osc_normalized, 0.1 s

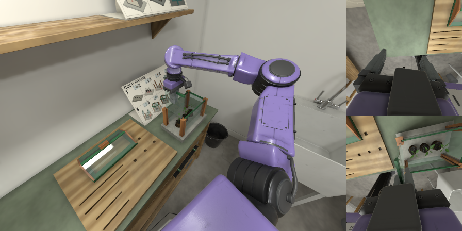R 513 -353 284, 0 0 -100, 22 -98 0, 8. L 400 440 380, 0 0 -100, 0 -100 0, 94. Base. Head -37 46. Camera 115 -48 685, 56 -42 -72, -60 -80 0

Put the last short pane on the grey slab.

[0.004, 0.005, -0.013, 0.000, 0.000, 0.000, 1.00, 0.000, 0.000, 0.000, 0.000, 0.000, 0.000, -1.00, 0.000, 0.000, 0.000, 0.000, 0.000]
